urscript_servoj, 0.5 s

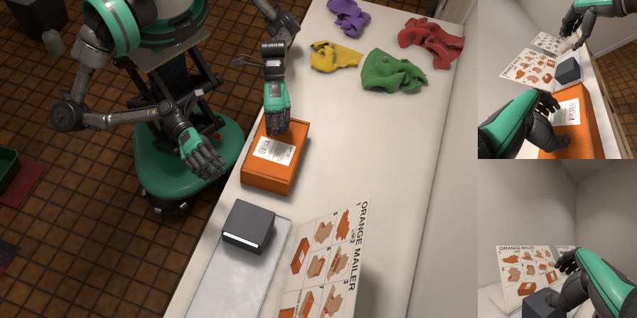R joints 17 48 -22 130 -26 -54 103, 575 -224 998, 84 24 -49, 53 -54 65, 51, tips 15 14 124, 21 80 125, 4 80 125, -13 81 121, -28 83 109. L joints 51 23 -40 112 38 -80 14, 528 4 934, 14 -8 -99, -77 62 -16, 52, tips 16 -13 125, 21 -80 126, 4 -80 125, -13 -81 122, -28 -83 109. Torso joints 215. Base. Camera 1106 -622 2073, -40 35 -84, 65 76 0
servoj([0.2973, 0.8373, -0.3760, 2.2621, -0.4496, -0.9488, 1.7993]) # right
rq_move(119) # right
set_thumb([0.015, 0.014, 0.124]) # right
set_index([0.021, 0.080, 0.125]) # right
set_middle([0.004, 0.080, 0.125]) # right
set_ring([-0.013, 0.081, 0.121]) # right
set_little([-0.028, 0.083, 0.109]) # right
servoj([0.8910, 0.4093, -0.6905, 1.9627, 0.6673, -1.3946, 0.2526]) # left
rq_move(116) # left
set_thumb([0.016, -0.013, 0.125]) # left
set_index([0.021, -0.080, 0.126]) # left
set_middle([0.004, -0.080, 0.125]) # left
set_ring([-0.013, -0.081, 0.122]) # left
set_little([-0.028, -0.083, 0.109]) # left
set_torso([0.215])
set_base([0.000, 0.000, 0.0000])

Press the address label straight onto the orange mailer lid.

servoj([0.2971, 0.8348, -0.3775, 2.2620, -0.4541, -0.9508, 1.7988]) # right
rq_move(118) # right
set_thumb([0.015, 0.013, 0.124]) # right
set_little([-0.028, 0.082, 0.109]) # right
servoj([0.7221, 0.5232, -0.5938, 2.2274, 0.4247, -1.4479, 0.5717]) # left
set_thumb([0.015, -0.013, 0.125]) # left
set_index([0.021, -0.079, 0.125]) # left
set_middle([0.004, -0.081, 0.125]) # left
set_ring([-0.013, -0.080, 0.122]) # left
set_little([-0.028, -0.082, 0.109]) # left
set_base([0.000, 0.000, -0.0001])
